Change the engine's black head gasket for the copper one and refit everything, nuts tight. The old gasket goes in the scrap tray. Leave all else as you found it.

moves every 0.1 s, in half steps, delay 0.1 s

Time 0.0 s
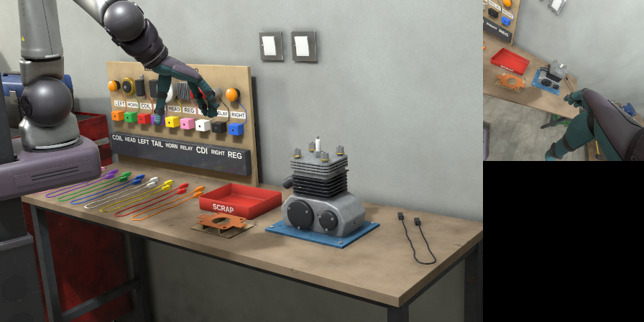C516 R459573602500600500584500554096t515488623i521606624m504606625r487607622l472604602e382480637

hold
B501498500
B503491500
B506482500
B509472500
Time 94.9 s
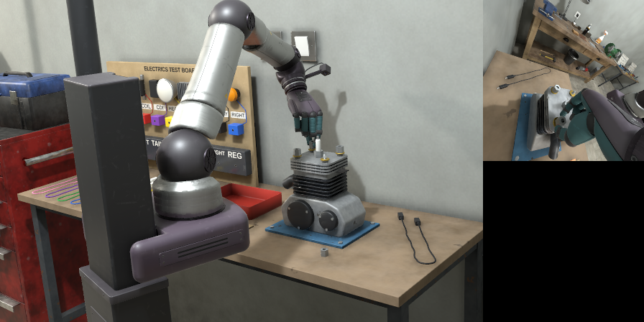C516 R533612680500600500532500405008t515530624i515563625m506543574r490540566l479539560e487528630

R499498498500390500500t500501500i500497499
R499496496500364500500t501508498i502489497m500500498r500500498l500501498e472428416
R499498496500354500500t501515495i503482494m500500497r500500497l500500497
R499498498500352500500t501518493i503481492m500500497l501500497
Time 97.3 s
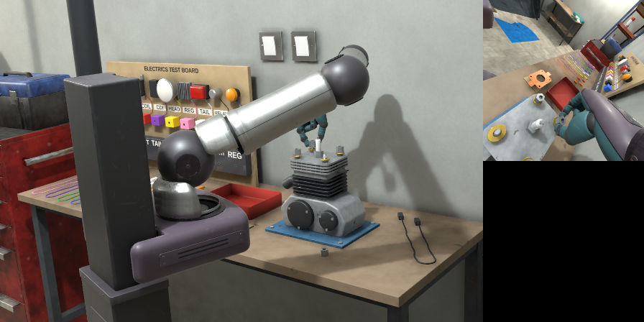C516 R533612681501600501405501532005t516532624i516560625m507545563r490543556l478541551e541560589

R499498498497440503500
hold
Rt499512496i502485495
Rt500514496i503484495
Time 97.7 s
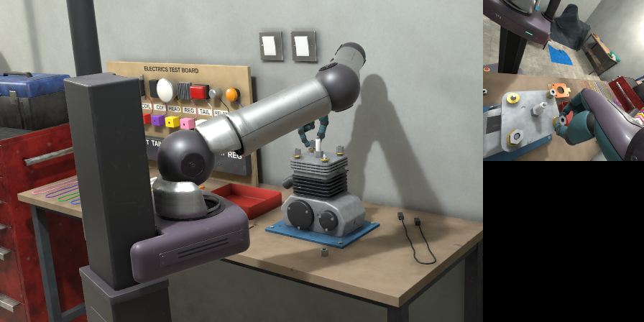C516 R533612681500600500401500487005t516533624i516560625m507545563r490543556l478541551e539564602

Rt500515495i503484494
R501496498t500514495
R501490498t500512496i502486495
R499488498
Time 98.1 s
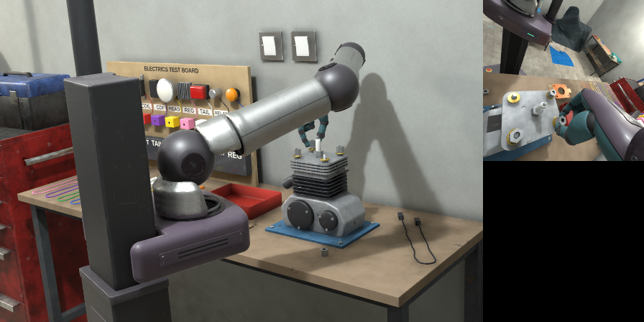C516 R533612681500600500401500486004t515533624i516559625m507545563r490543556l478541551e539564603

hold
R499494496
hold
hold
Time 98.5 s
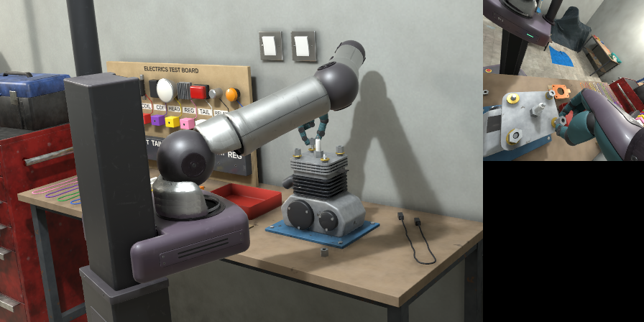C516 R533610681500600500401500487005t515533624i516559625m507545563r490543556l478541551e539564603

R499476496
R496456493502502499500t502510497i501489496
R484436469502518499500t503509498i501490497
R466434441502538499500t503508498i501491497
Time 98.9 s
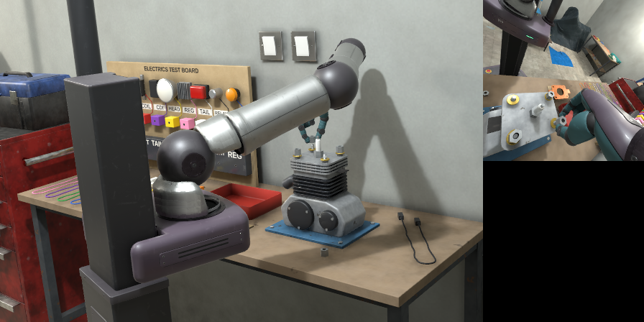C516 R533608681500600500401500487005t514533624i516559625m507545563r490543556l478541551e539563603

R445450403500562500500t502508498e515442337
R430472378500578500500t501508498i501492498
R423496365501590502500t501507498
R421514366501594502500
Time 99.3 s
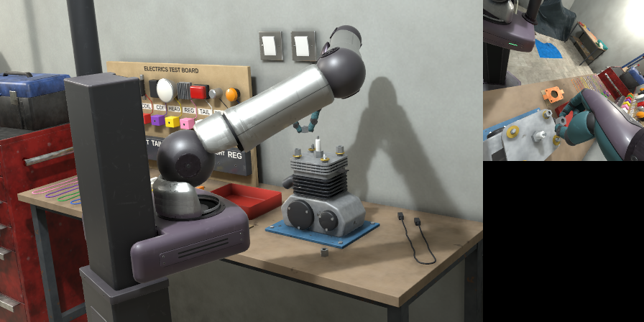C516 R526600669501600500401501514005t515532624i516559625m507545563r490543556l478541551e540553582

R426540377501592502500m500500501l500500501
R435568395501582502500r500500501
R450604420501564502500
R465630445501544502500i501493498e480508431
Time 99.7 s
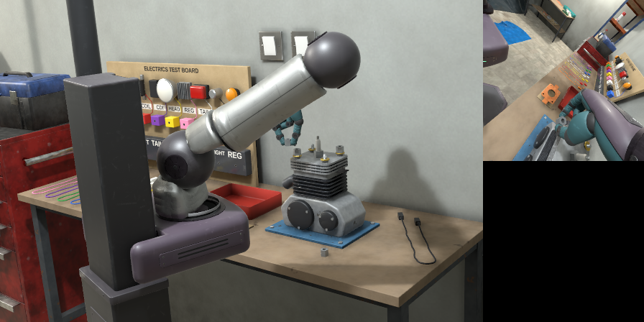C516 R514604649501600500419501559006t515532624i516559626m507545563r490543556l478541551e530543549

R479648468501528502500
R488656485501520502500
R494660493500518500500m500500501
R495660497500518500500
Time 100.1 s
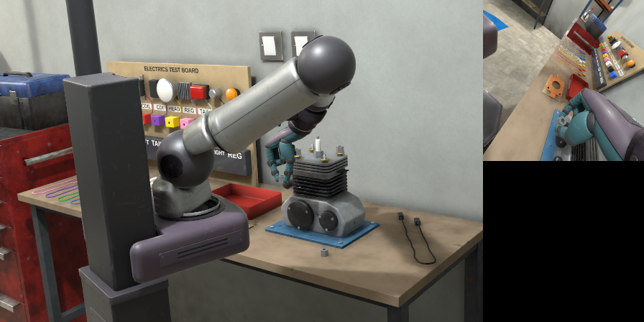C516 R510626643500600500434500575006t515532624i516560626m507545563r490543557l478541552e529545542

R497650497501516498500
R497636497501514498500
R497610497501510498500
R498586499
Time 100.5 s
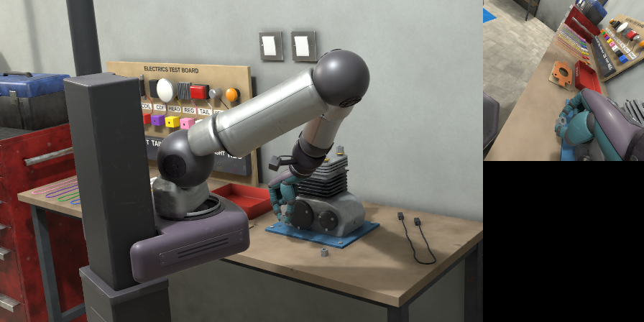C516 R510651642500600500441500581006t515532624i516560626m507545564r490543557l478541552e536552548

R498558499
R500538500
hold
R499508498500500500500
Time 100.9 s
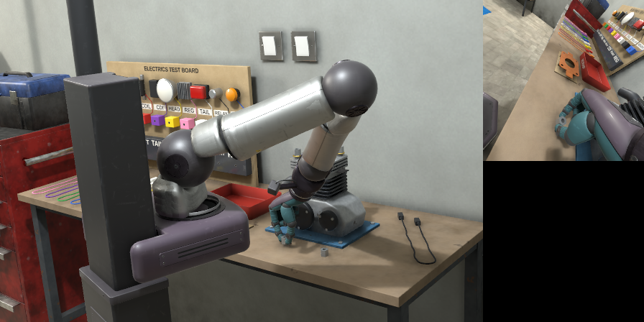C516 R510663642500600500443500582006t515532624i516560626m507545564r490543557l478541552e539557553

hold
hold
hold
Rt501503499i501496499
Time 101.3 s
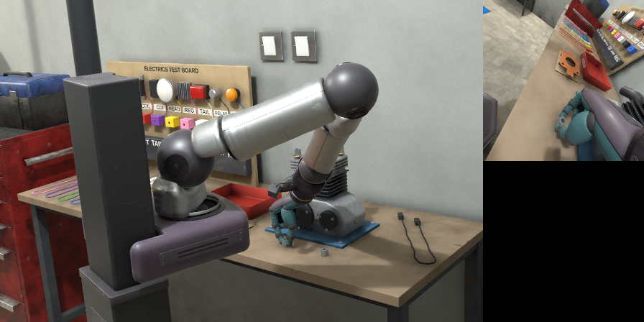C516 R510664642500600500443500582006t515532624i516560626m507545564r490543557l478541552e540558553

Rt500501500i500500501
Rt500498500i500502500
Rt500496500i499505500
Rt500493500i499510499m500500502r500499502l500500501
Ri499511499m500499505r500498503l501498503
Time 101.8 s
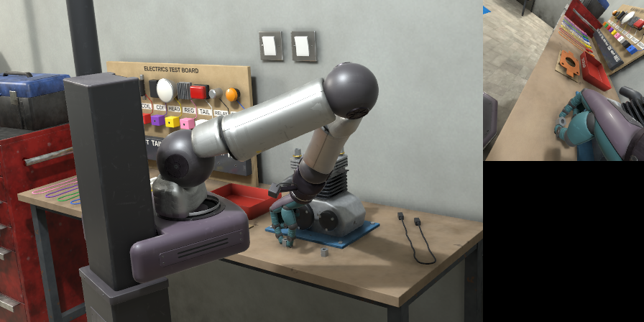C516 R510664642500600500443500582009t515529624i516560626m507545564r490543557l478541552e540558553

Rt500497500i499511500m500500504r500497504l500499503
Rm499499506r500497504l501498505
Ri500499500m499499506r500499506l501499505
Rt501505500i501497500m500499504
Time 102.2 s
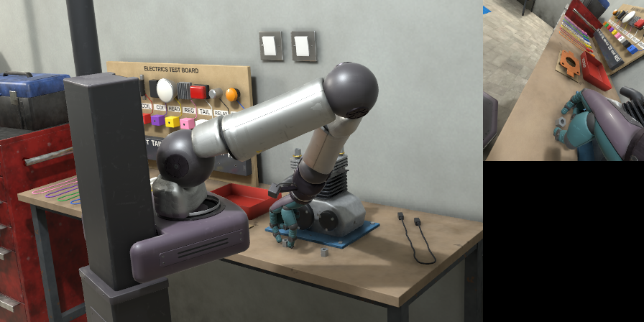C516 R510664642500600500443500582018t515525624i515571625m507544569r490540561l478540555e540558553

Rt501508499i501493499m500500499r500501500l500501499
Rm500500497r500500497l501500497
R498500501i500495499m500500497r500500497l501500497
Rt499494501i499502501m500500502r500500502l500500502
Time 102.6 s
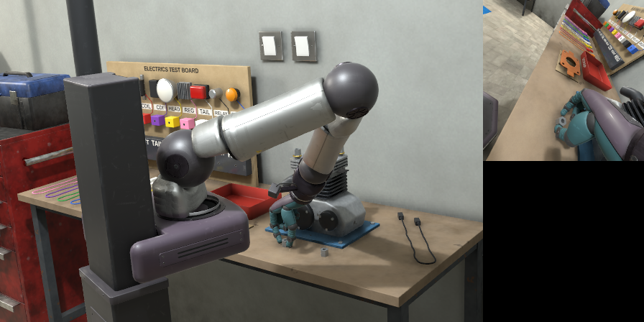C516 R510664642500600500443500582009t516531623i516566624m506543571r490540563l479540557e540558553

Rm500500502r500500502
R500496500m500500502r500500502
R499480498t500496501i500502501m500501502r500500502l500500502
R499458498t500497500i500502500
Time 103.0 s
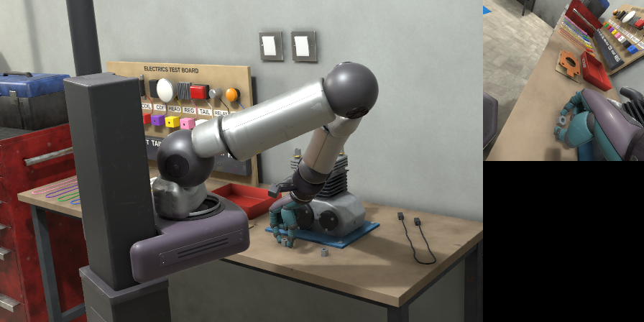C516 R510664642500600500443500582014t515526624i515567625m506543572r490540564l479539559e540558553

R498426499t500499500
R498398501e464452460
R498370501
R499350498i500499500
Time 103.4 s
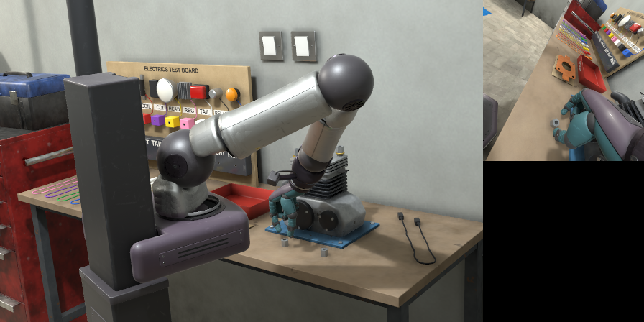C516 R510654642500600500443500582018t515524624i515569625m506544574r490540566l479539560e537553550

R499336498
R500332500
R504334514500504500500
R509344527500514500500
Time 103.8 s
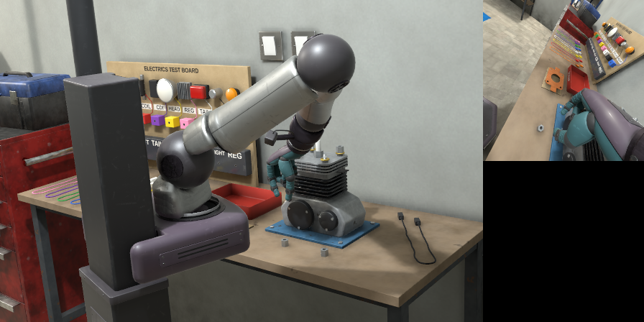C516 R510630642500600500443500582017t515524624i515569625m506544574r490540566l479539560e527542541

R518374543500550500500
R523408554501588502500
R530446567501616502500e362362566
R532474572500624500500e355368601
